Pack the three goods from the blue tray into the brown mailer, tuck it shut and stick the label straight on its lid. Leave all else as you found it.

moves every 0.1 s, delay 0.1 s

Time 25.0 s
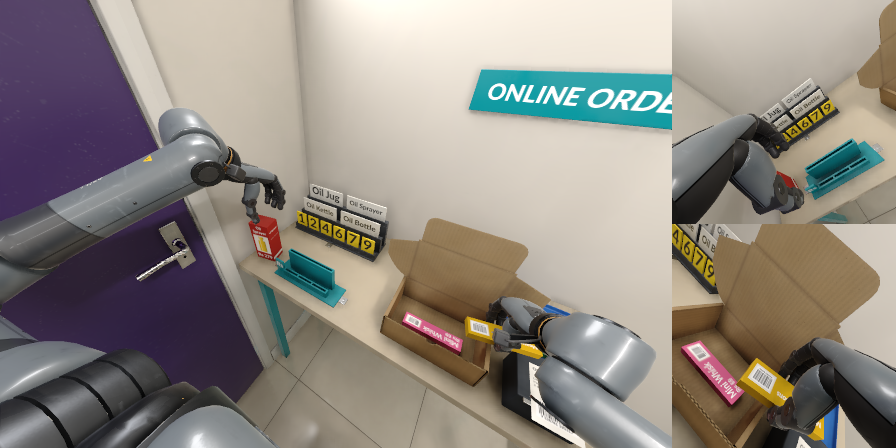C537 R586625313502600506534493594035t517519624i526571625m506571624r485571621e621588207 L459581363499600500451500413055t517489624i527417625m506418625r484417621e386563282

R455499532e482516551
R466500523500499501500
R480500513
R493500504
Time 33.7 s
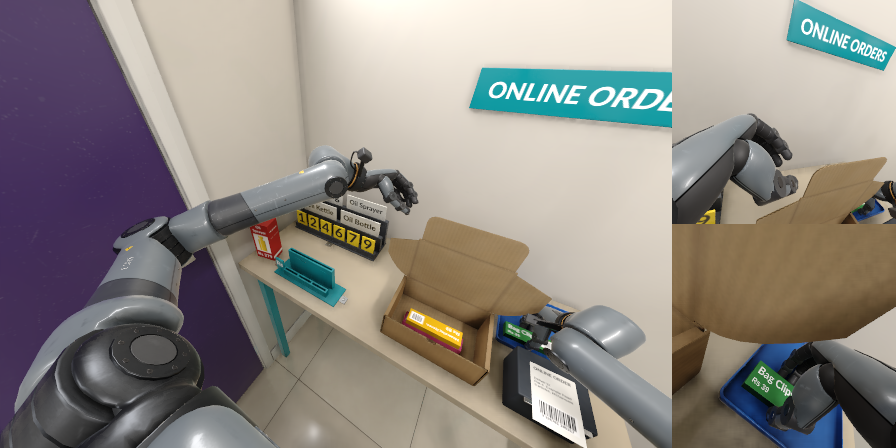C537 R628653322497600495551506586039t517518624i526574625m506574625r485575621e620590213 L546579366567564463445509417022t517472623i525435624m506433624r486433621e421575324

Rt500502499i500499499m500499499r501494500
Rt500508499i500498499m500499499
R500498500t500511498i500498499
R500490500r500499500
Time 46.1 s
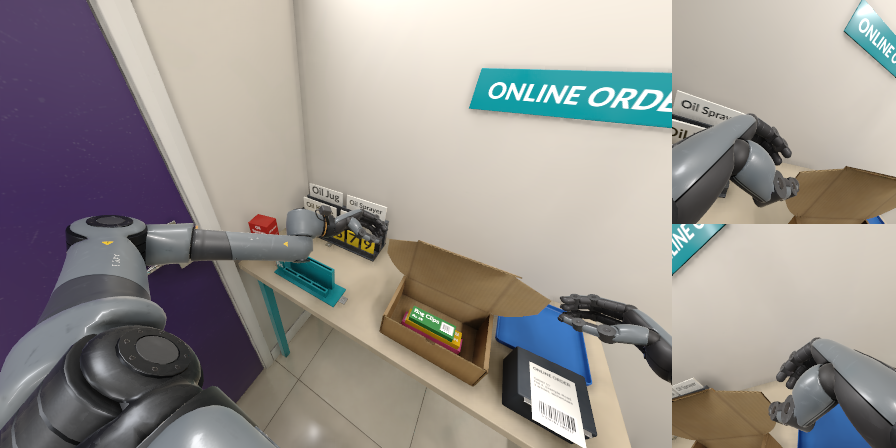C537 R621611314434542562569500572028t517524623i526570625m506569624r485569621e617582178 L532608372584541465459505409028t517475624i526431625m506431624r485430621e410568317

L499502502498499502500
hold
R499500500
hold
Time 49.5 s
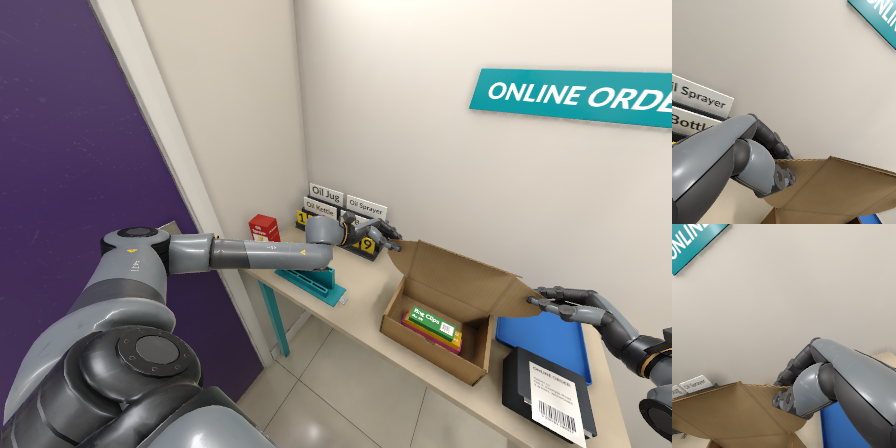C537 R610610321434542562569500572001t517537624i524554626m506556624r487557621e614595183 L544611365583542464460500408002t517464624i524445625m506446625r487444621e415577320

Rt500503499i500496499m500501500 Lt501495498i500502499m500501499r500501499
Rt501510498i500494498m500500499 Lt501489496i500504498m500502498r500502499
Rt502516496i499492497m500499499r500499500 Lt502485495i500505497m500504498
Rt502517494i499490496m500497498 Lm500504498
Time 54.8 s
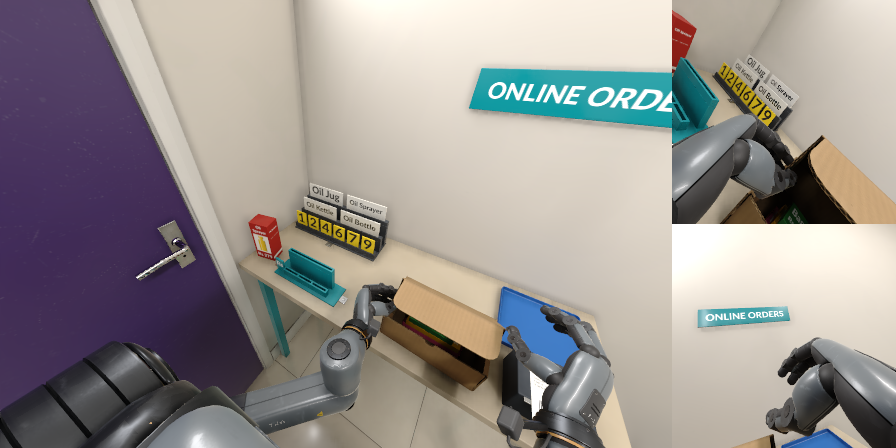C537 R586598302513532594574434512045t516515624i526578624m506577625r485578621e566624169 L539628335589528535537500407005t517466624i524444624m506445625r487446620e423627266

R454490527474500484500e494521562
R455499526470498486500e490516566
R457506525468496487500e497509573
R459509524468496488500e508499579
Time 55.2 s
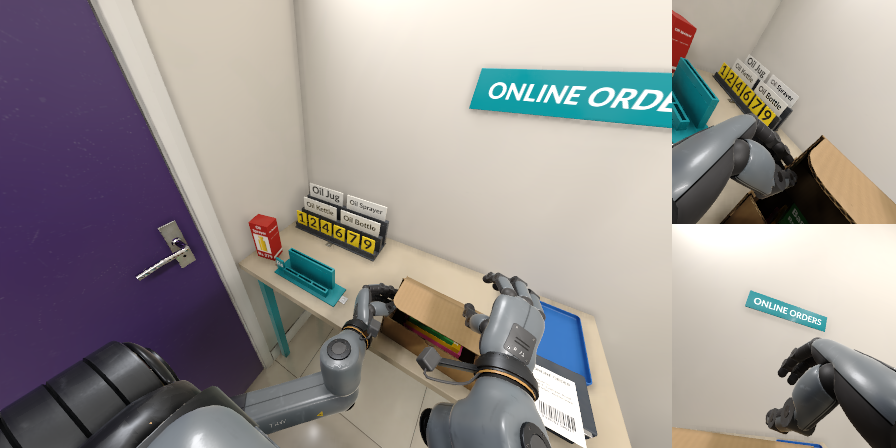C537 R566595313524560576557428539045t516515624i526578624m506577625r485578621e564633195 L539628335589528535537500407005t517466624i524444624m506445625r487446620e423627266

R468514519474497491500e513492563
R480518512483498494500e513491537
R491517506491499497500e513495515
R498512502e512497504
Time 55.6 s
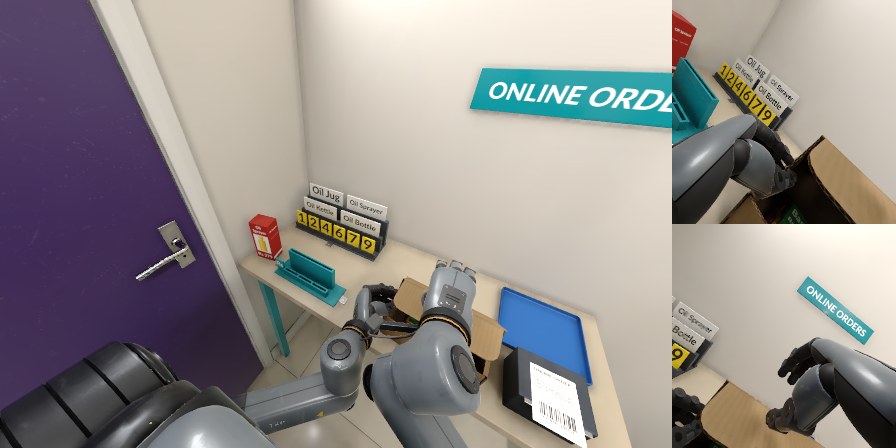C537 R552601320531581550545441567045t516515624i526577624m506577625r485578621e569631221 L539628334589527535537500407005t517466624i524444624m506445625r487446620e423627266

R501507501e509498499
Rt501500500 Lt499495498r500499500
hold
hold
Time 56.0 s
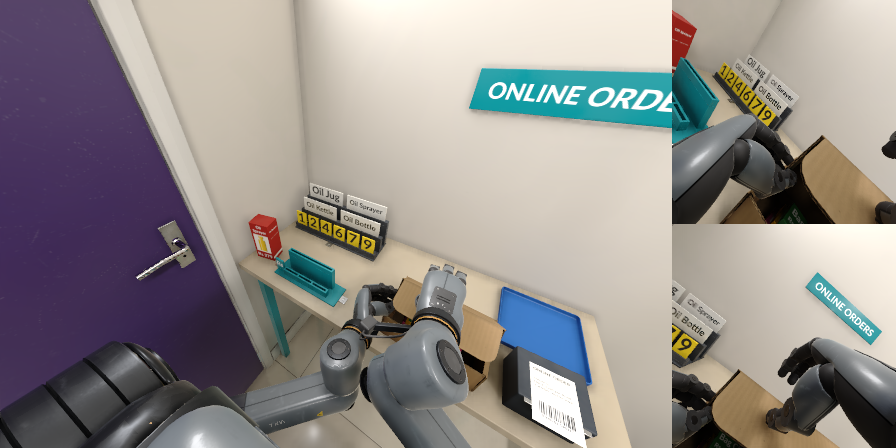C537 R551605321531582548544443569045t516516624i526577624m506577625r485578621e572630223 L539628335589528535537500407004t517466624i524444624m506445625r487446620e423627266

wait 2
L500500500t499497499i500502499m500502499
Lt500499500i500501500m500501500
L499500501t500501500i500499500m500499500e500500497
Lt500501500i500498500m500498500r500498500e501501492
L498500501t500502500i500498500m500497500r500497500e502502490
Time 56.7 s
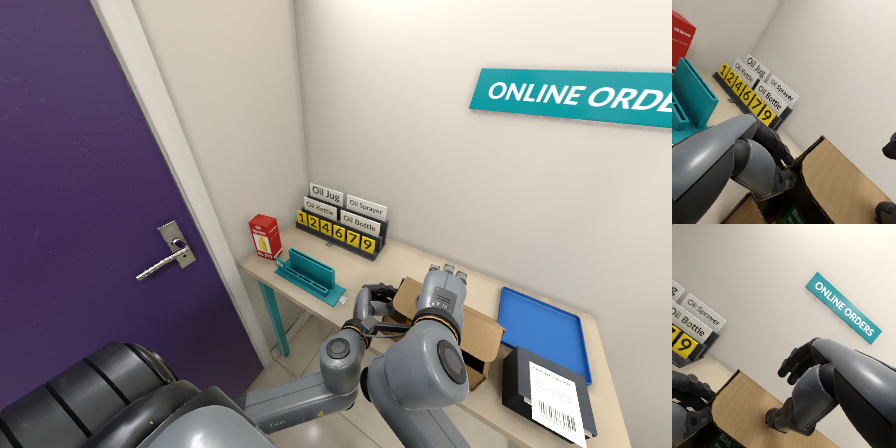C537 R552605321531582548544443569045t517516624i526577624m506577625r485578621e572630222 L538628335590528535536500407007t517467624i524443625m506445625r487446620e423627266

Lt500502500i500497500m500497500r500496500e502502491
L498500501t500506500i501493500m500491500r499491500
L498500501t500513499i501488500m500489499r499491500
L495499497t499520499i502484501m500485500r499487501
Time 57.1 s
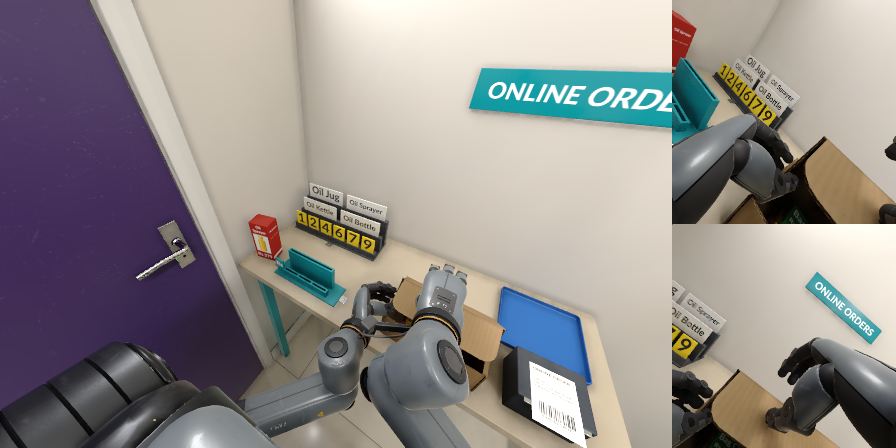C537 R552605321531582548544443569045t517516624i526577624m506577625r485578621e572630222 L538628335590528535536500407017t517472624i525438624m506438625r486439620e424627262

Rt500500499 L492498492t500519499i502482500m500483500r499485501
L487498488t500517500i502482500m500482500r498481501
L485498488501501501500t500515500i502482499m500484500r498477500
L488500501502506503500t500510501i501487500m500485500e484490498
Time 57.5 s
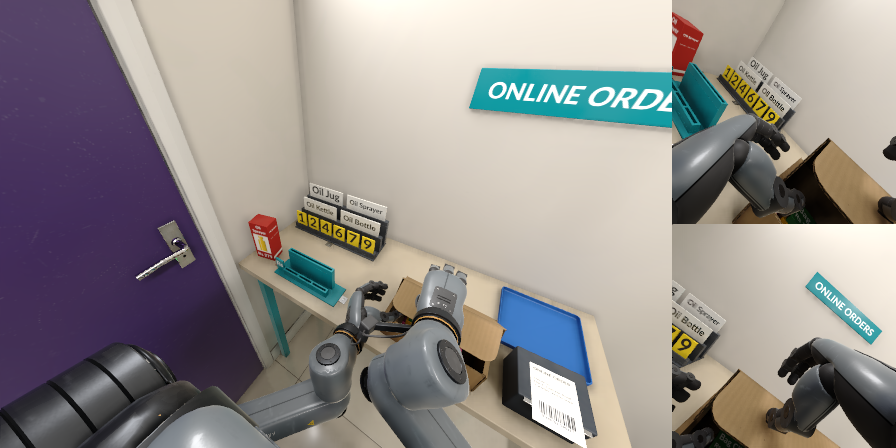C537 R552605321531582548544443569044t517516623i526577624m506577625r485578621e572630222 L533627331589528535536500407060t517494623i527416625m506418625r484420621e420625259

L492502518504512506500t500505500e484490514
Rt500499501 L494504534506519509500
L494505543507525512500
L497505543508527514500
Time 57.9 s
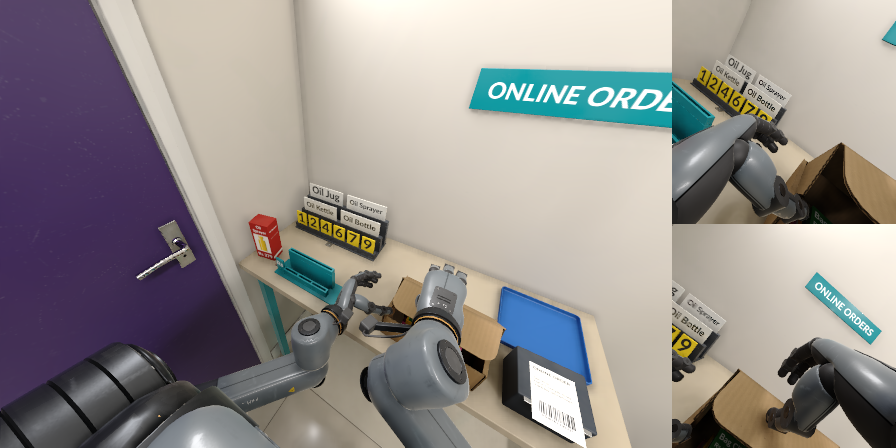C537 R552605321531582548544442569044t517517623i526577624m506577625r485578621e572630223 L530629340592536517514509401078t517501623i528406625m506406625r483406621e412620266

R500501500 L502505539509527514500
Rt500499500 L509505534509527514500
L514506530509527515500
L518507527509527515500
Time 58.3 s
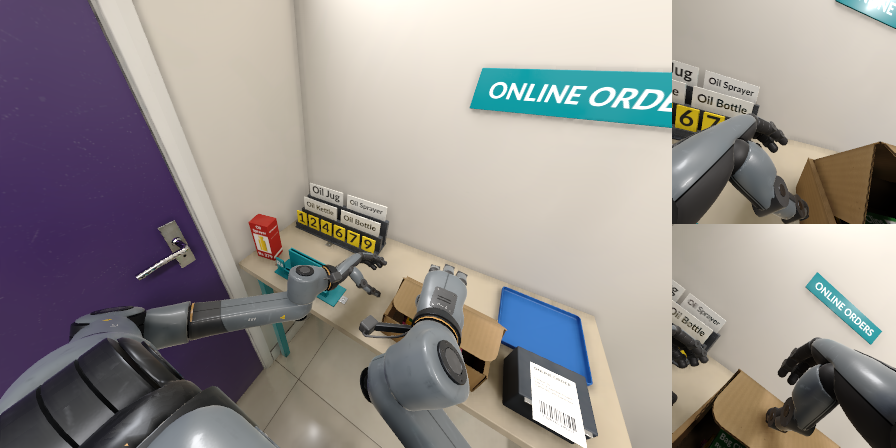C537 R552605321531582548544443569044t517517624i526577624m506577625r485578621e572630222 L532632355582555485470521407078t517501623i528406625m506406625r483406621e407601296

Rt499498500 L521508524508527514500e534463554
L523509521508527514500e542472546
L525510516509527515500e548479540
L527511503509526515500
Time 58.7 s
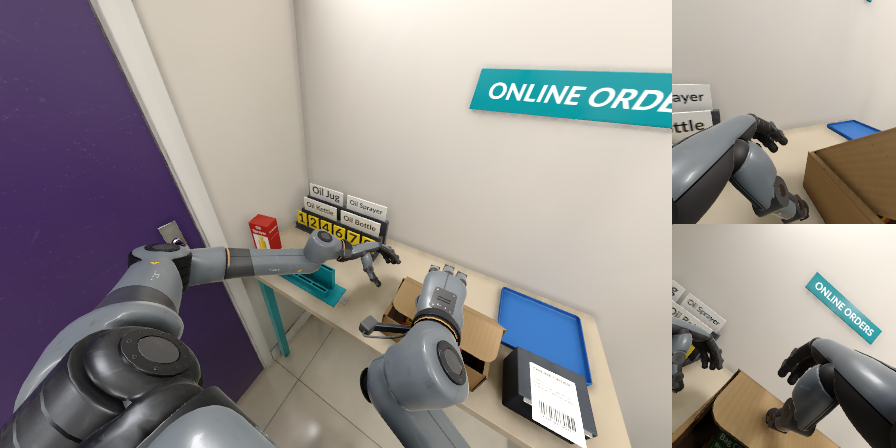C537 R552605321531582548544443569044t517516623i526577624m506577625r485578621e572630222 L541637364558573464431520431078t517501623i528406625m506406625r483406621e420586320

L528512489508523513500
L522511479505516509500
L513509475503509505500
L505506480
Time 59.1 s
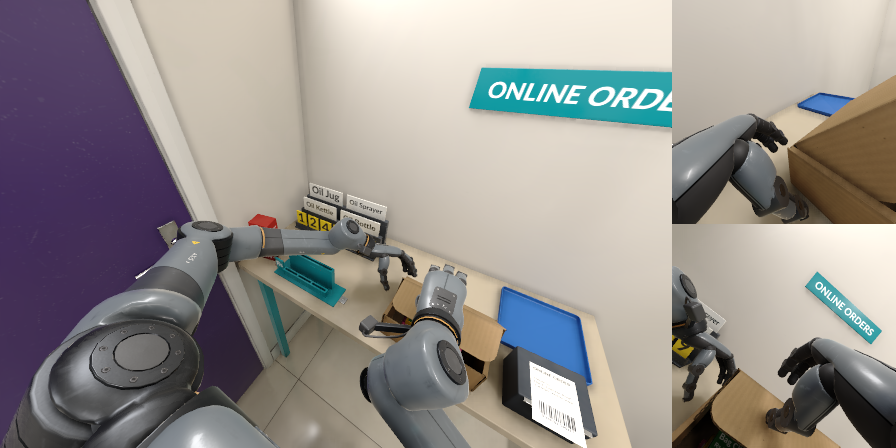C537 R551605321531582548545443569045t517516623i526577624m506577625r485578621e572630222 L550642358533584457411513456078t517501623i528406625m506406625r483406621e437581330

L502503488
Rt500499501 L500502495500500500500
hold
hold
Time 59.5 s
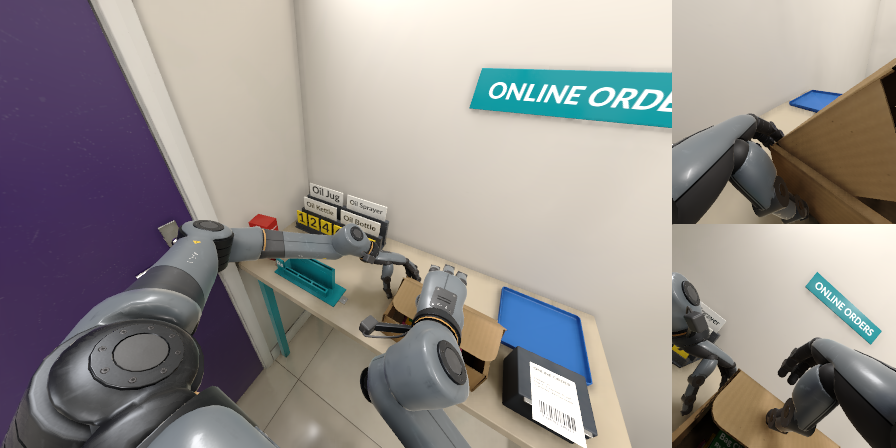C537 R552605321531582548544443569045t516516624i526577624m506577625r485578621e572630222 L551644354531585458410512458078t517501623i528406625m506406625r483406621e438581330

Rt500499500
hold
R501503501500503500500e501499503 L499500499
R502507502500506500500e502498506 L499500498
R503512503500505500500e502499502 L499500498
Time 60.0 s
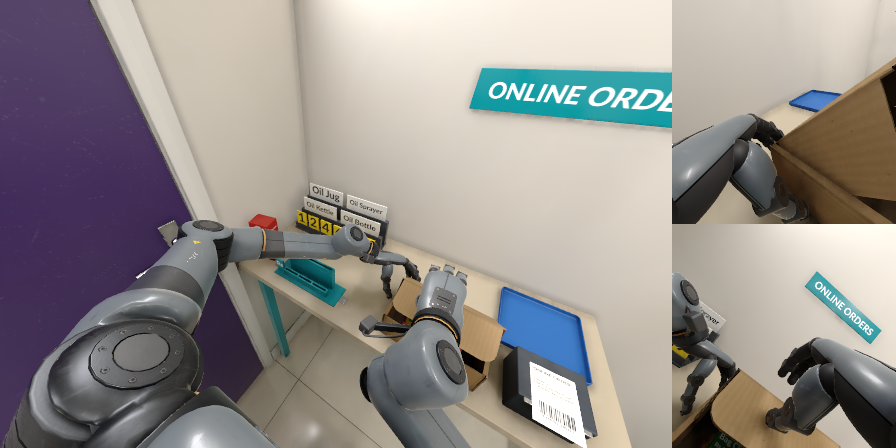C537 R552605321532582548546443568045t516515624i526577624m506577625r485578621e572630223 L551644354531585458410512458078t517501623i528406625m506406625r483406621e438581330

R504515504500503500500e502500497 L499500499
R504517505500502500500e502500495 L499500499
R504517505t501500499
R505517506 Li500502500
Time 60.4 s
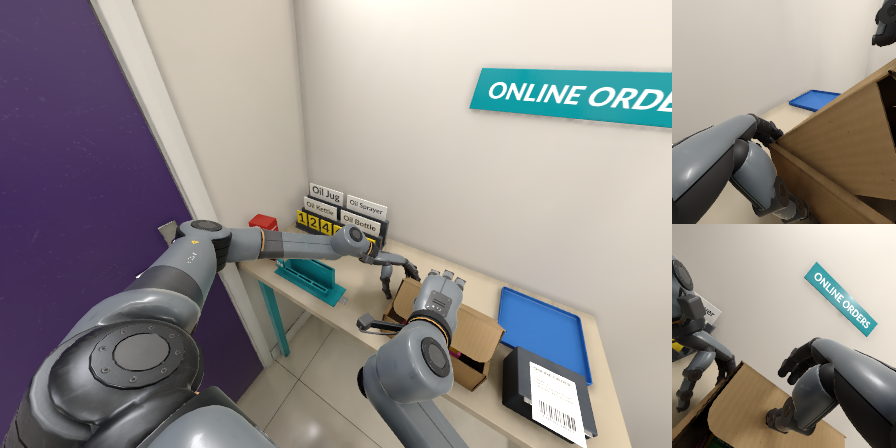C537 R553611322534582546550443565046t516515624i526577624m506577625r485578621e573630223 L550644353532585458410512458079t517501623i528405625m506406625r483406621e437580330

R506516507
R505513506 Li500503500
R504509505
R503506503t501501501 Li500504501
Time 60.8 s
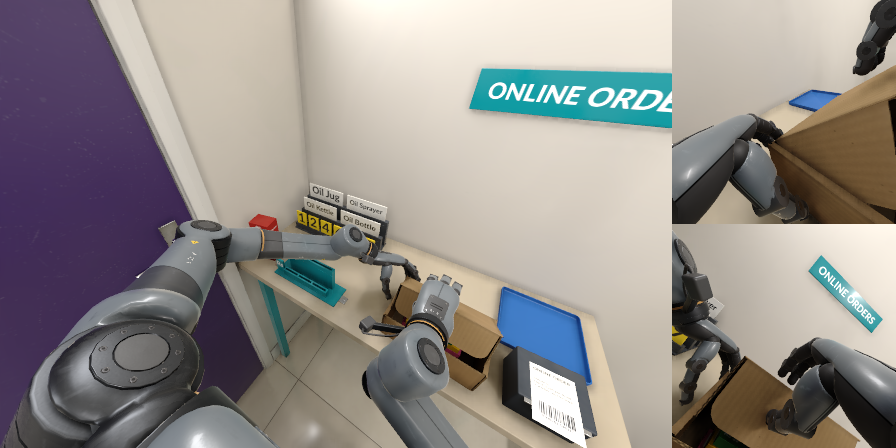C537 R555617325535582545550443565046t516515623i526577624m506577625r485578621e574630221 L550644353532585458410512458079t517501623i528404624m506406625r483406621e437580330

Rt501502501
Li500505501
hold
Rt501503500
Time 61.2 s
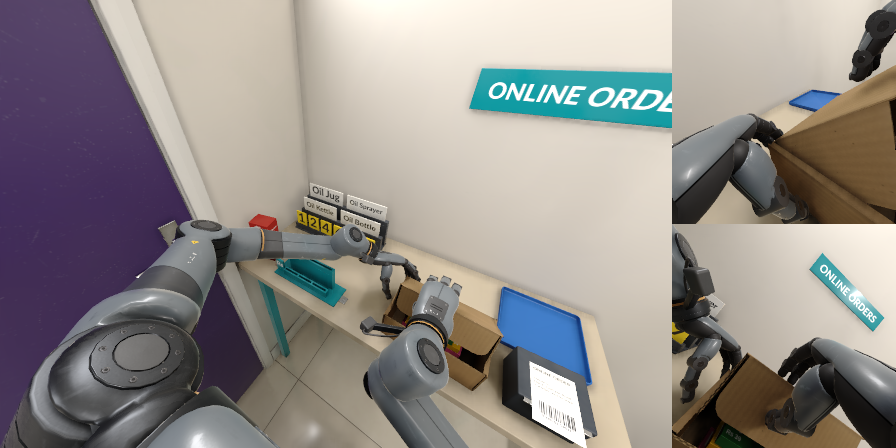C537 R555618325534582546550443565046t517515624i526577624m506577625r485578621e574630220 L550644353532585458410512458079t517501623i528405625m506406625r483406621e437580330

R501502502497500502500
R502503503494499504500 Li499505501
R503504504490499507500t501503500e496499510 L500500499
R503506504487499510500e503495517 Li499506500
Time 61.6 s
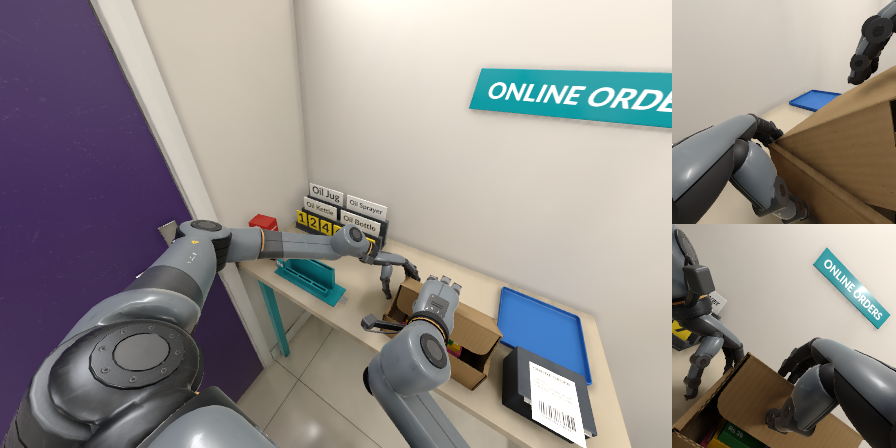C537 R555619325531585542551448568045t517515624i526577624m506577625r485578621e573630221 L550644353532585458410512458079t517501623i528405625m506406625r483406621e437580330

R501509501489500508500e505495512
R499512498t500503500e502499500
R497514495501500499500e498504487
R495516493506500496500e499506480
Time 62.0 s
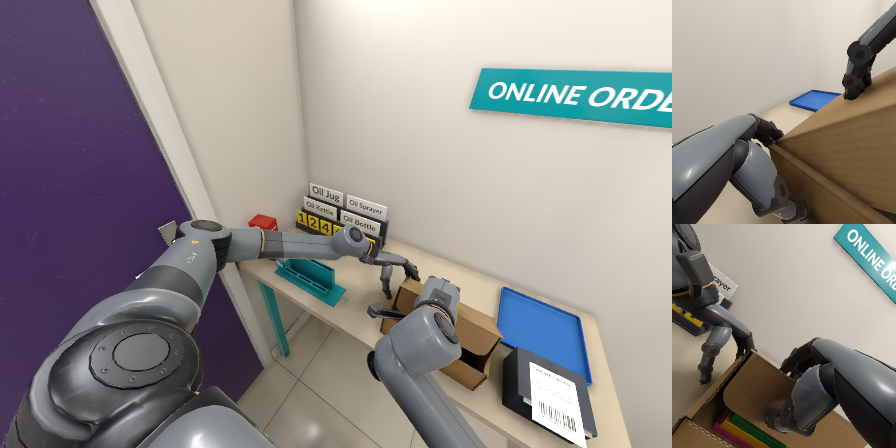C537 R555622325522593529556463574046t517515624i526578624m506578625r485578621e574629225 L550644353532585458410512458078t517501623i528407624m506406625r483406621e437580330

R496515494507500495500
R497512496506500495500 Li500503501
R499508498504500497500m500499500r500496500
Rt500508499i500496500m500498499r500495500
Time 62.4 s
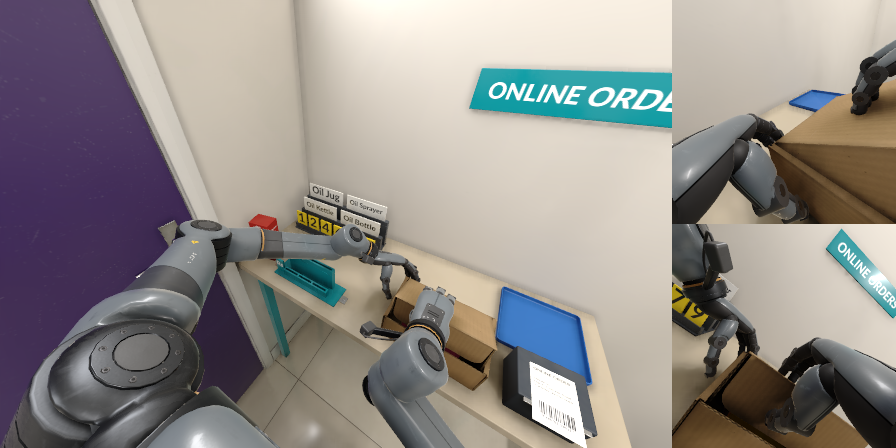C537 R553627323529588538553453570048t517514624i526579624m506580625r485578621e574630218 L550644353532585458410512458078t517501623i528408624m506406625r483406621e437580330

Rr500499500 Li500502501
Rr500499500
Rm500498500
R500502500t500506499i500497500 Li500502500
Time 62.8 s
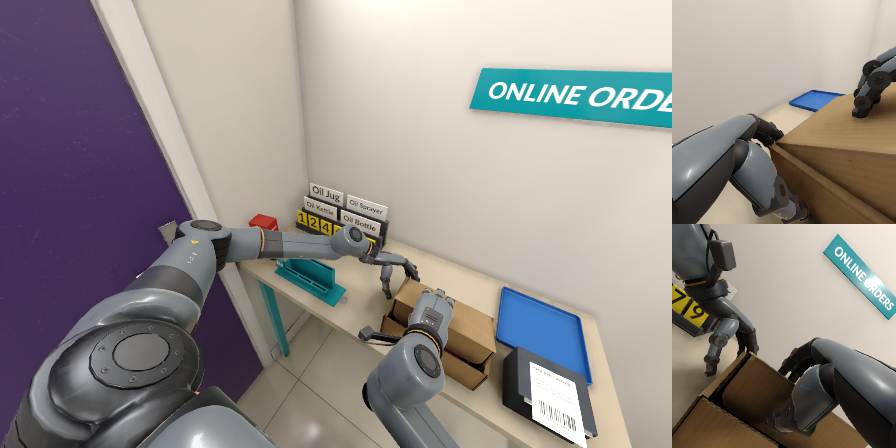C537 R553627323529587539552451570047t517515624i526578625m506579624r485577621e575630217 L551643353532585458410513458078t517501623i528407625m506406625r483406621e437580330

R500502499497499502500t500502500i500499500m500499500r500499500
R499503498494499504500t500499500i500501500m500501500r500501500
R498505497491499506500t500498500
R498507496489499508500t500499500i500501500m500501500r500502500 Li500501500
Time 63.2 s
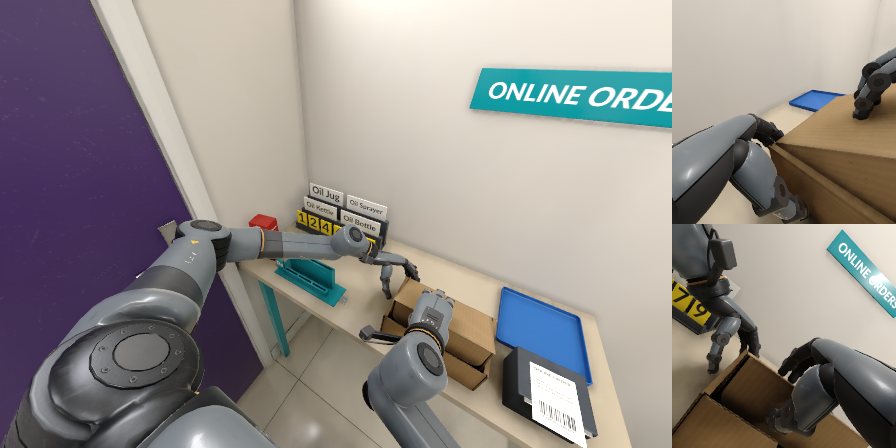C537 R553628322527589536553455572049t517514624i527580625m506580624r485578621e574631218 L550644353532585458410513458078t517501623i528407625m506406625r483406621e437580330

R498508496488499509500t500499500i500502500m500501500r500502500
R498509497488500509500m500502500r500503500e496499509
R499509498487500509500e504496514
R500509499486500510500e507495516
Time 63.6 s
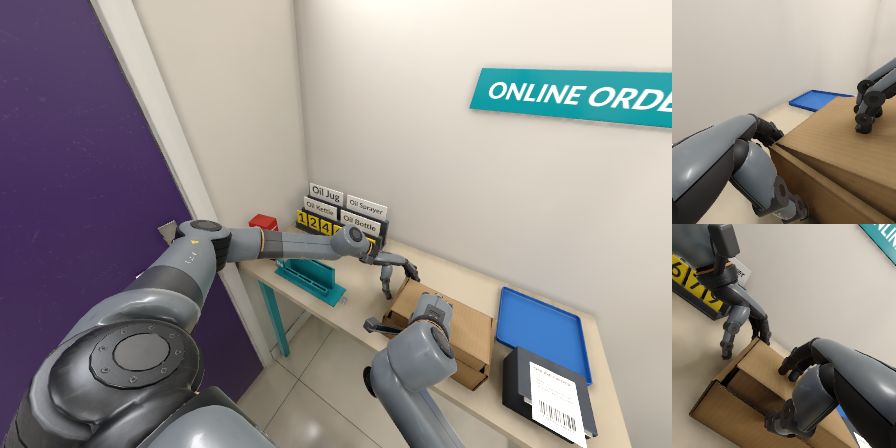C537 R552631320515597521557474578054t517512624i527582625m506584624r484580621e571631220 L550644353532585458410512458078t517501623i528407625m506406625r483406621e437580330

R500508500488500509500e506495514 Li500500499
R500506500492500506500e504496509
R500504500496500503500m500498500e502498505
R500502500498500501500i500499500e501499502
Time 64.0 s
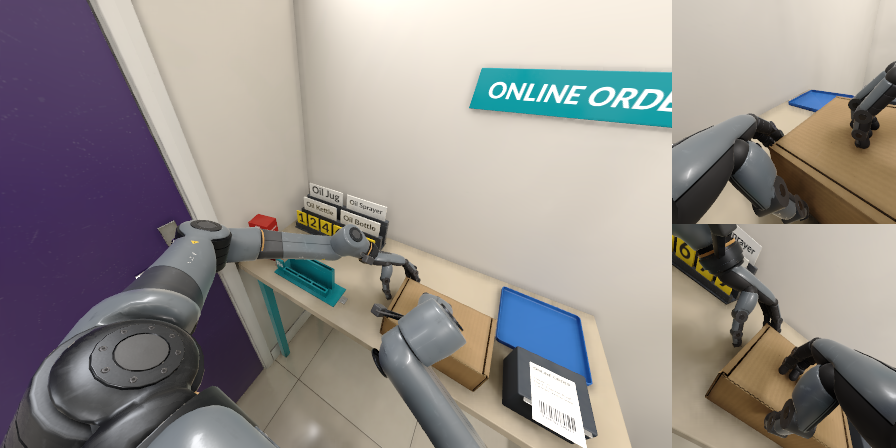C537 R551634319503600505559494581056t516511624i527583625m506585624r484581621e573629226 L550644353531585458410512458078t517501623i528407624m506406625r483406621e437580330

Li500499501
Ri500498500m500497500
Rt500502500r500498500 Lt500497501i500504501m500501500r500502500
R500495499t500505500i499493500m500493500r500495500 L496496505t500491500i499511500m500507500r501508500
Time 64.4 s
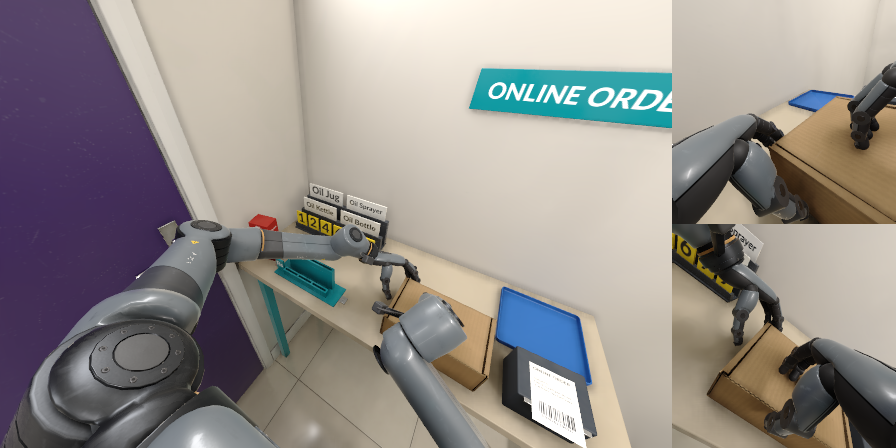C537 R551634319502600503559496581056t516511624i527583625m506584624r484581621e574629227 L550644353531585458410512458078t517501623i528406625m506406625r483406621e437580330

R501485498500500500500i499489500m500489500e506497506 L491490512t500487500m500512500r501512500
R513478489507499495500t500504500i500495500m500495500r500495500e520496491 L485482517504507501500i500496500m500512500r501512500
R527477475515499490500t500504500i500495500m500496500r500496500e531497464 L481476518510514502500t500489500m500512500r501512500
R538483464521499486500t500504500i500498500m500498500e539495437 L482477511514520503500t500490500m500512500r501512500
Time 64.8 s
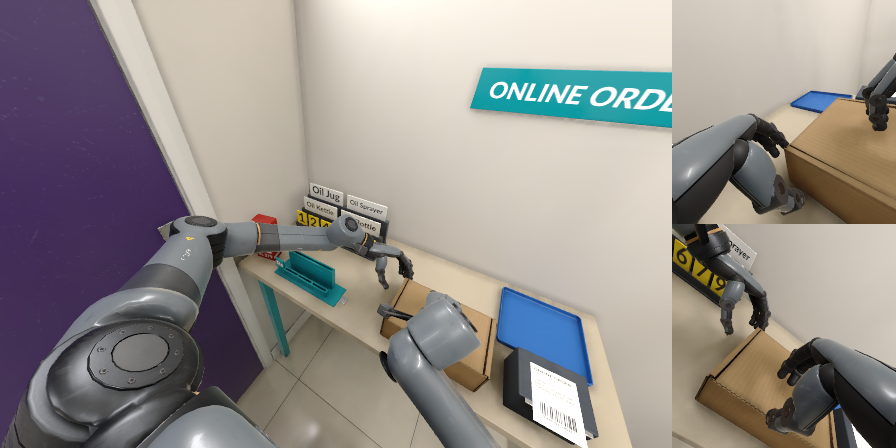C537 R556628316508599510558487581043t517516624i526575625m506575624r485576621e578627225 L546638358528587459407513465058t517489624i527411625m506417625r484419621e436578330

R544490459524498484500t500504500e542485416 L485481503516524504500t500490500m500511500r501506500
R544496457523498484500i500498500m500499500e538470405 L486484500517526504500t500493500i500498500m500506500r500505500
R542500456521498486500t500501500i500499500e531454405 L486485501518526504500t500498500m500503500r500503500
R540504455518498488500t500501500i500501500e523441413 L486486501518526504500t500498500
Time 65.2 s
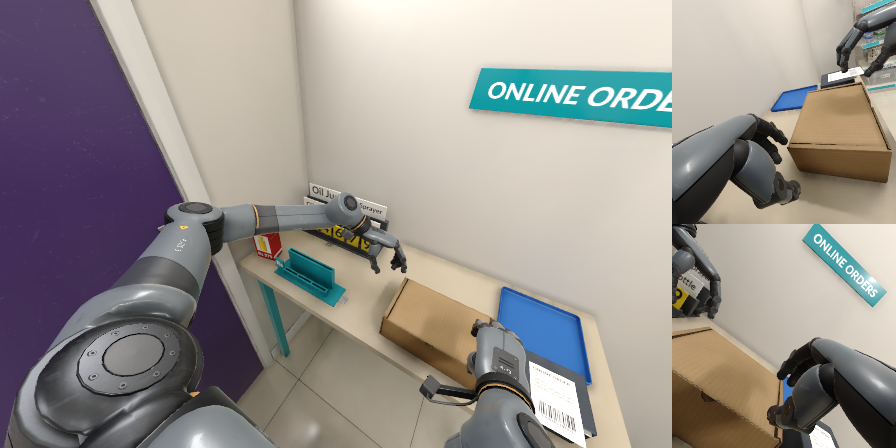C537 R575624300528586542549449571036t517520624i526572625m506573624r485574621e594621193 L538631361511596476401512504044t517478624i528405625m506429625r485428621e436571332

R538508454515498490500i500501500e517431428 L486486500517526504500t500500499i500501500m500502500r499494500
R536511456512498492500e514428448 L489488499514521503500t500501500i500499500m500501500r500500501
R534513460509499493500e512435468 L492492499510515502500t500499500i500505500r500501500
R526512471505499495500 L495496500505508502500i499510500
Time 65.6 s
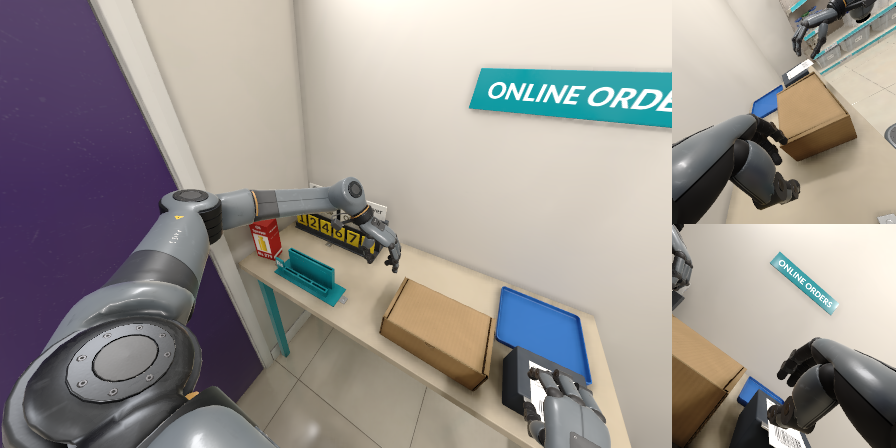C537 R592626281538570560539429559036t517520624i526573625m506573624r485574621e603592162 L532625362501600497408502539044t517478623i528404625m506430625r485427621e437565333

R516508485
R509505494 Li499509499
R504502498500501500500 Li499510500
Li499511500
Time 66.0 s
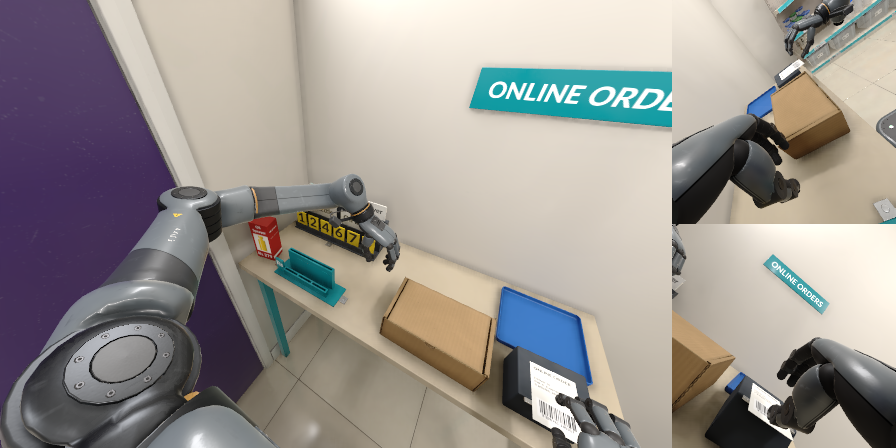C537 R599629274540567562536426557036t517520624i526573625m506573624r485574621e606577157 L531624362500600500410500543037t517477624i527417625m506430625r485429621e437564333

Li499512500
Lt500496499i500500499m500501499
R500502498502500499500 Lt499500500i500503500m500499500
R501504496505500497500 Li500503500m500499500
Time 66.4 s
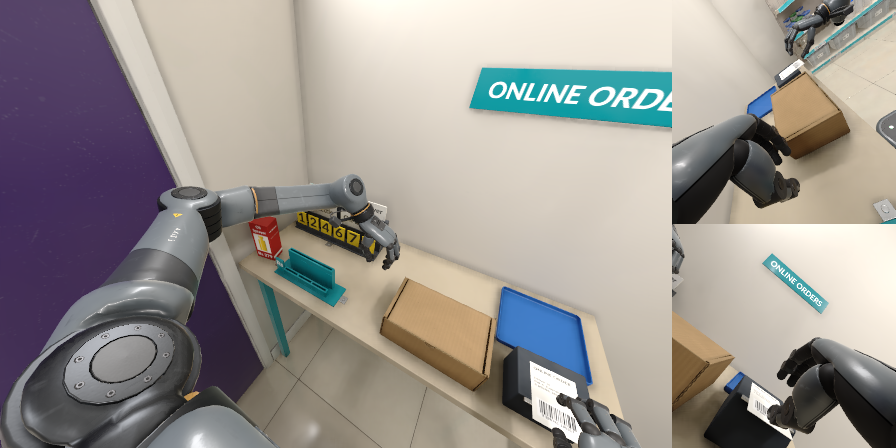C537 R599629274540567563536426556036t517520624i526573625m506573624r485574621e605578157 L531624362500600500410500543030t517475623i526426624m506431624r485429621e437564333

R503508494508500495500
R503511492510500494500 Lt500501500
R502513495507499496500
R502513499503499498500
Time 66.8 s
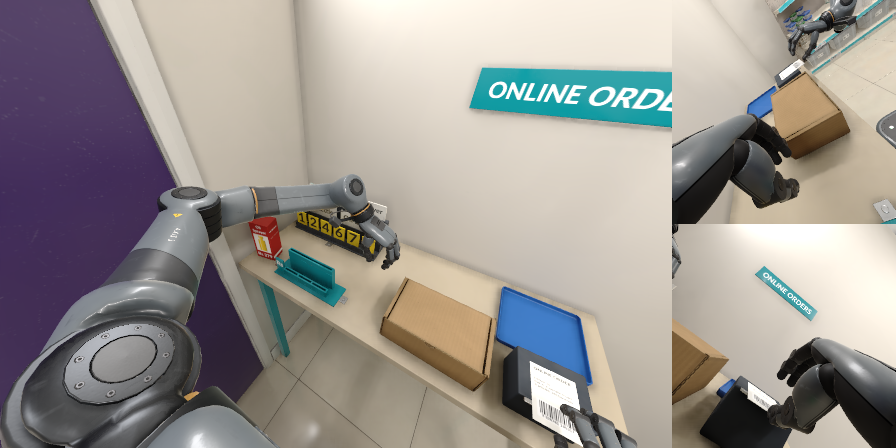C537 R600632272545556570530417547036t517520624i526573625m506573624r485574621e603582156 L531624362500600500410500543030t516477623i526430625m506430625r485429621e437564333

R503511504
R504508507
R504504507
R504502505
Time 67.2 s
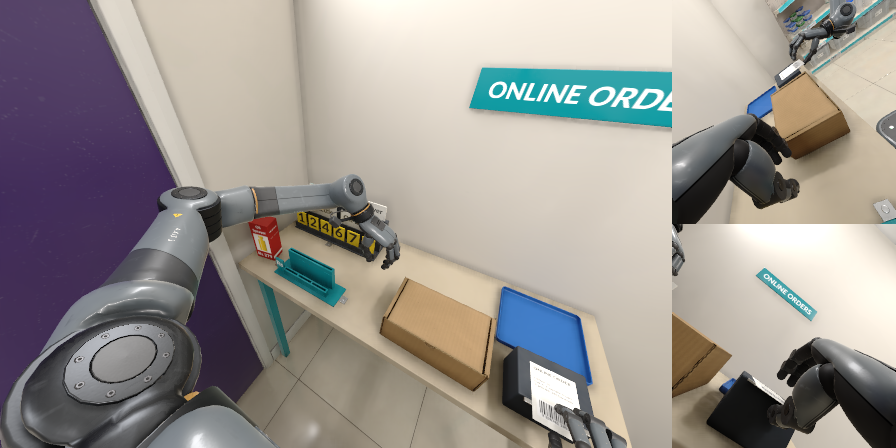C537 R601636274545554571529416546036t517520624i526573625m506573624r485574621e602586157 L531624362500600500410500543030t516477623i526430625m506430625r485429621e437564333

R503501503
hold
hold
Rt500502500i500499500m500499500r500498500
Rt500505500i500495500m500496500r501494500
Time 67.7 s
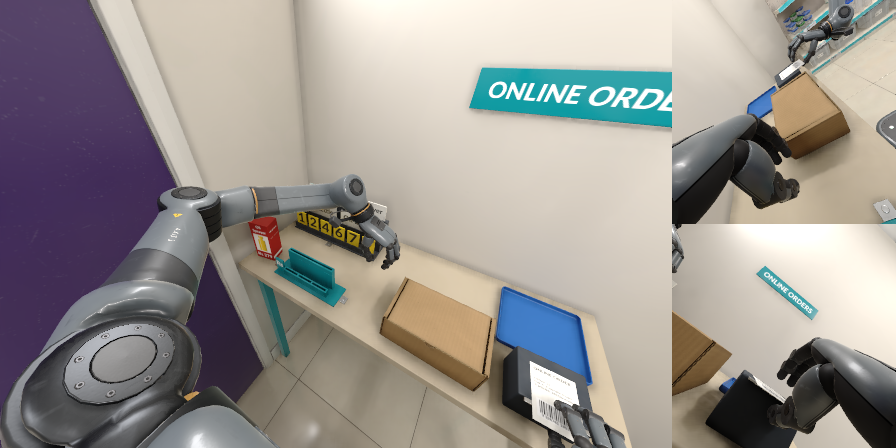C537 R602637275545554571529416546036t517520624i526573625m506573624r485574621e602587158 L531624362500600500410500543030t516477623i526430625m506430625r485429621e437564333

Rt500505500
Rt500505500i500495500m500496500r501494500
Rt500504500i500495500m500496500r501494500
Rt500504500i500495500m500496500r501494500
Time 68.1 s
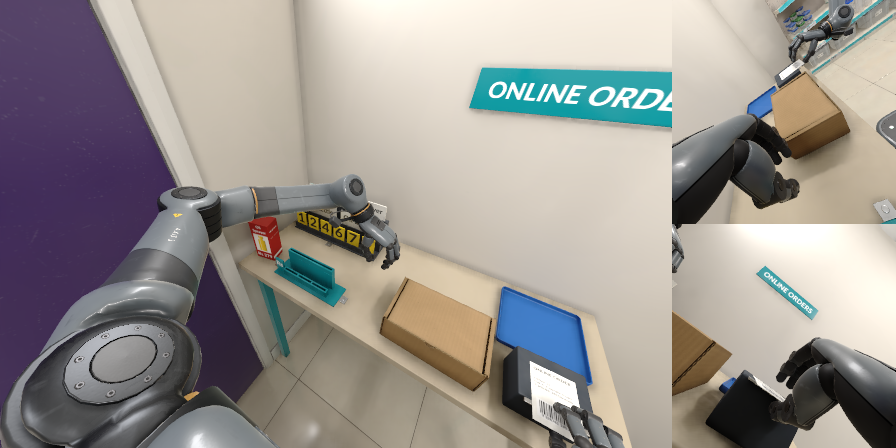C537 R602637275545554571529416546026t517526624i525568625m506569624r486567621e602587158 L531624362500600500410500543030t516477623i526430625m506430625r485429621e437564333

Rt500504500i500495500m500496500r501494500
Rt500504500i500495500m500496501r501494500
Rt500505500i500495500m500496501r501494500
Rt500505500i500495500m500495500r501494499
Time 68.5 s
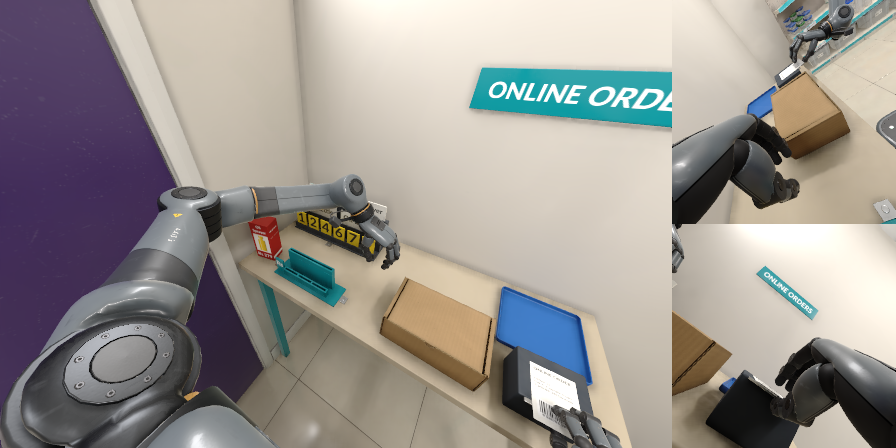C537 R602637275545554571529416546016t517531624i525562625m506564625r486559622e602587158 L531624362500600500410500543030t516477623i526430625m506430625r485429621e437564333

Rt500505500i500495500m500494500r501494499
Rt500505500i499495500m500494500r500495500
Rt500505500i499494500m500495500
Rt500505500i499495500m500494500
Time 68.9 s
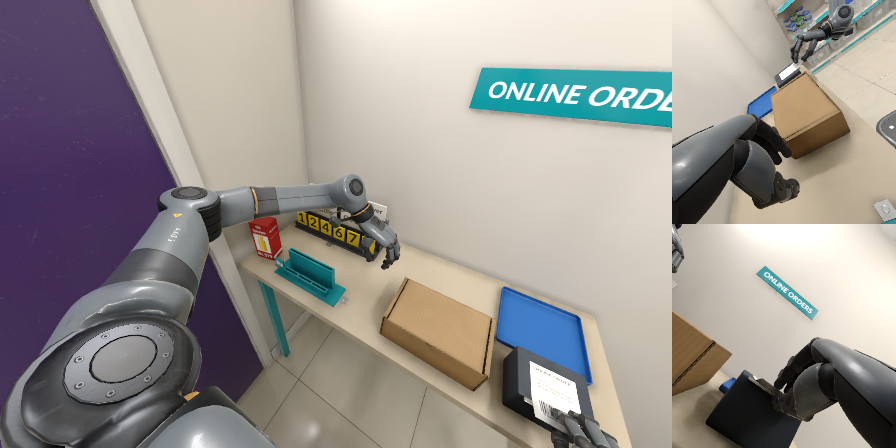C537 R602637275545554571529416546004t517536624i524556625m506558625r487553621e602587158 L531624362500600500410500543030t516477623i526430625m506430625r485429621e437564333

Rt500505500m500494500
Rt500505498i500497498m500499499r500498499
Rt501509496i500495497m500499498r500497499
Rt502514494i499492496m500498497
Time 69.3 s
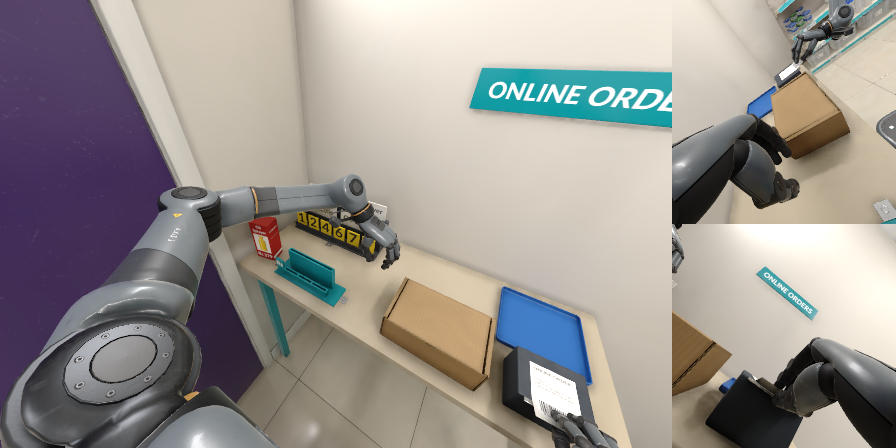C537 R602637275545554571529416546000t517538624i524553625m506554625r487552621e602587158 L531624362500600500410500543030t516477623i526430625m506430625r485429621e437564333

R500500500t502513495i499493497r500497499
R500497501
R500494502
R501489503
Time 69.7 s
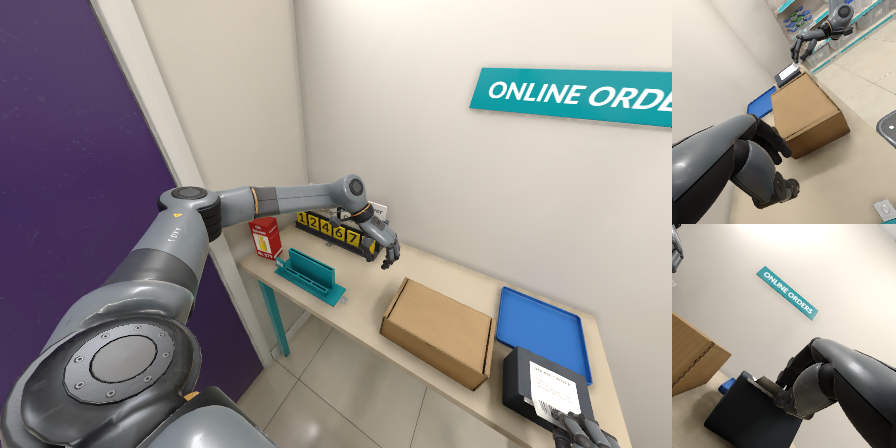C537 R602636275545554571529416546000t517540623i524553624m506554623r487552621e602587158 L531624362500600500410500543030t516477623i526430625m506430625r485429621e437564333

R502484504i499493498r500497499
R503481505t502510497
R503479506i499492497
R503475506
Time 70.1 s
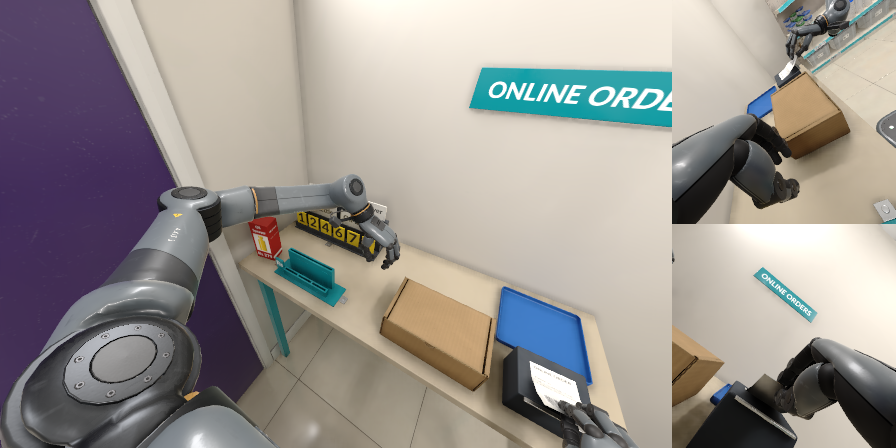C537 R603629277545554571529416546000t517541623i524553625m506554624r487549620e604584158 L531624362500600500410500543030t516477623i526430625m506430625r485429621e437564333

R503470505
R498466509e508484503
R492465515500501500500e506498507
R484474523
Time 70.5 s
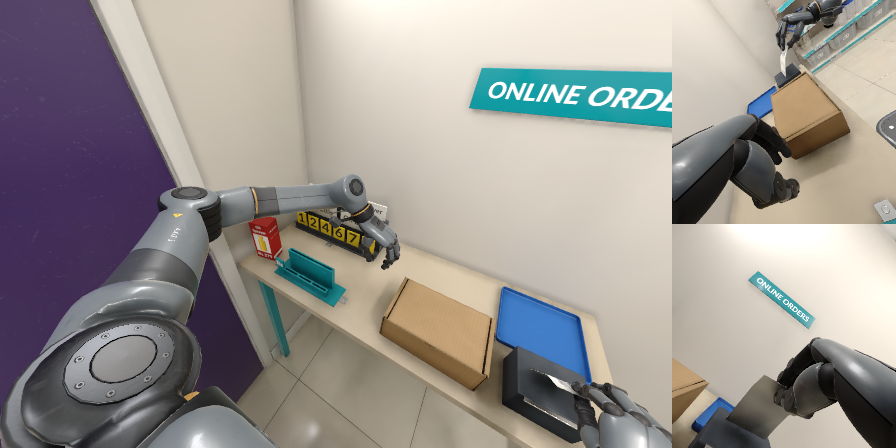C537 R603616281545555571529416546000t517541623i524552624m506554624r487548620e607577159 L531624362500600500410500543030t516477623i526430625m506430625r485429621e437564333

R476485530500501500500
R471491534500501500500
R470493535499501500500e488559539
R470494535499501500500e487551546
